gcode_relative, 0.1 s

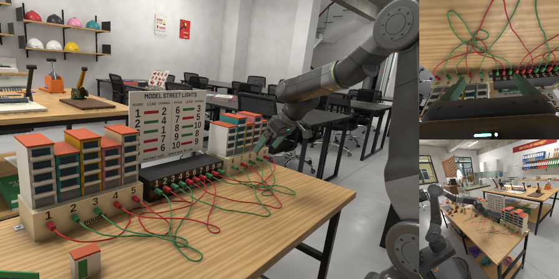R 583 -212 184, 50 0 -87, 0 100 0, 110. Base. Camera 49 663 466, 66 -71 -26, -71 -70 8

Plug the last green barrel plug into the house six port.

M2
